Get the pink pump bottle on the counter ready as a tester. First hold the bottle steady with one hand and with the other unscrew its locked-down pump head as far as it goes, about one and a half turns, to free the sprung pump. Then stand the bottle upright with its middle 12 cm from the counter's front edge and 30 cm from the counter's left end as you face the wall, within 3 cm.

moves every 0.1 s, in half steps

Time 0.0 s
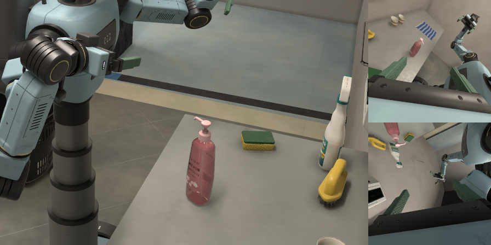C531 R471639546551526582415498553110e417695507 L524646652483548414407463497110e520682738

hold
R507504504500502506500 L499512490499500498500
R517512509500504519500 L501532475499500496500
R532522517500508534500 L503560455498500494500
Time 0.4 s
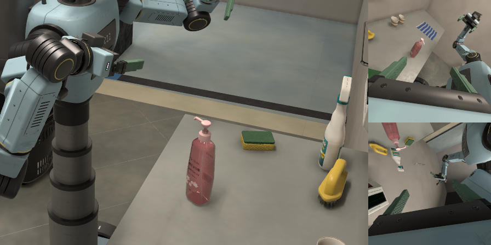C531 R473641547550530581417490554110e416693507 L524651648484548414406465498110e519684737

R545528524499514544500 L503582441497500490500
R552534528499518551500 L504596432496500489500
R552536528499520551500 L503598428496500489500
R547534525498522549500 L502594432496500489500
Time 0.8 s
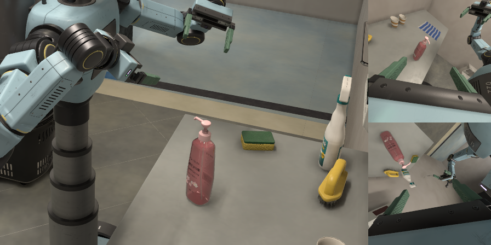C531 R484648553545549575433463565110e409678503 L524671633488547413404473499110e517696733

R540530521497522545500 L502586439497500490500
R539530519498524540500e445328519 L501582443499500490500
R542532521496528541500e476332532 L502586439499500490500
R547536523495530545500 L504594432496500489500
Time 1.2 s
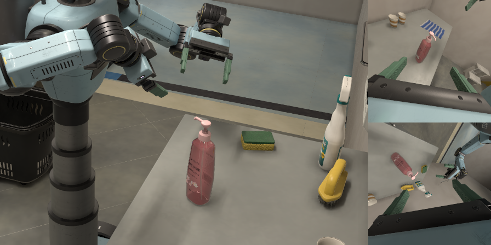C531 R493655557540565565461448576110e400644506 L524690620491547412402480500110e514707727

R549538523495532545500 L506598429496500489500
R546538521494534544500 L503598428498500488500
R542538521492536542500 L503596426498500486500
R541538519491538538500 L503594426498500486500
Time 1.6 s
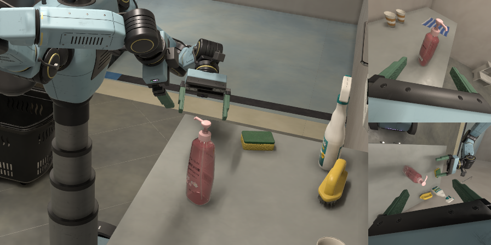C531 R503663561532579552500445584110e410618516 L524711604495545411401490501110e508718718

R539536519490538536500 L504590430498498486500
R532532517491534532500e560448546 L505580434498498486500
R522524512492526523500e546476526 L503558449498500488500
R516516505496518514500e530492510 L503538463500500492500
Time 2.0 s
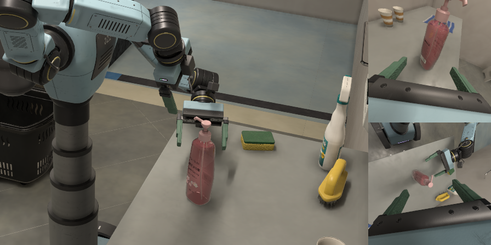C531 R509669565525588541530453583110e423606526 L525726591499544410400499501110e504725708

Re513498502 L503518482
R502502501498502501500
hold
hold
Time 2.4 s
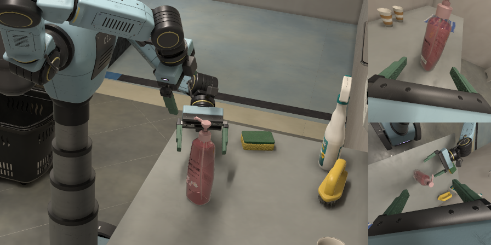C531 R510670565524589539533454583110e425605527 L525727590500544410400500500110e503726707

hold
R500500500501502502500 L501500498
R510508505497512509500e519496507 L500508485
R522518510493522517479e541490517 L499520469
R533532513487536525500e564484533 L499530450
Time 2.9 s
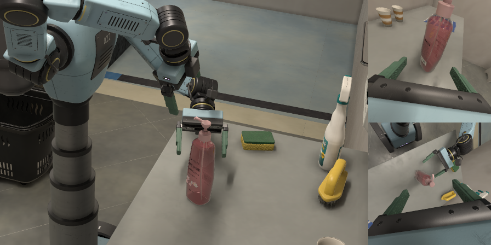C531 R512672566522591535542459581106e430604528 L525729587500544410400500500110e503727704

R541542517483548532460e583494533 L497534436
R541546519480554531469e594522513 L499532434
R536548516478556530469e596550492 L499526442500500500493
R533546511477554526500e593568482 L500518452
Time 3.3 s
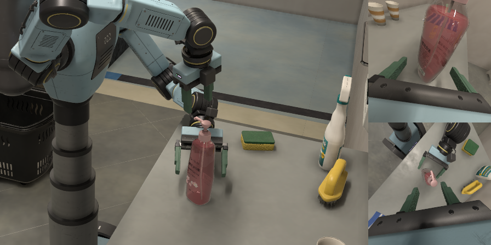C531 R520681569509598516577483562048e449608532 L524736573499544410400500501106e502727692

R528544510477550520500e587580482 L499514463500498500495
R519534509481540514500e565572486 L501510475
R512524505488528508500e543556491 L501506483500500500460
R507512502495514504500e521530494
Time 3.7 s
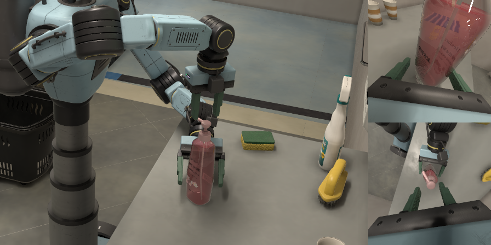C531 R525689571500600501593499537046e464623529 L524738567500544410400500500087e501727686

R502504499498506501500e507510496 L499500498
hold
hold
hold
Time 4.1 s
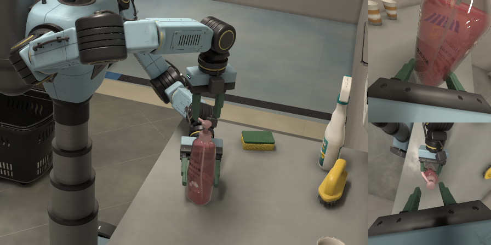C531 R525689571500600500594500534046e465624528 L524738567500544410400500500071e501727686

R502514501500498500497
R504526499
R502530499
R500526500500500500476
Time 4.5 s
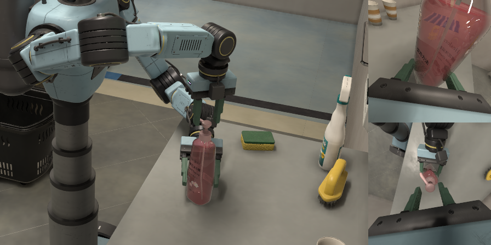C531 R526694571500600500594500535043e466626528 L524738567500544410400500500071e501727686

R500516500
hold
hold
hold
R498502501500502500494
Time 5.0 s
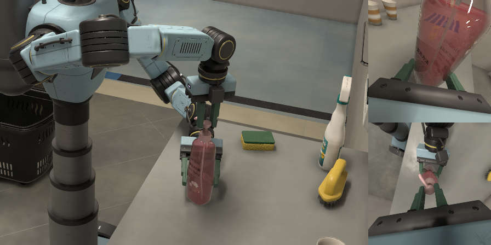C531 R526695571500600500594500535023e466626528 L524738567500544410400500500071e501727686

hold
hold
hold
R499502498502478499500e502514493
R500502500502452499500
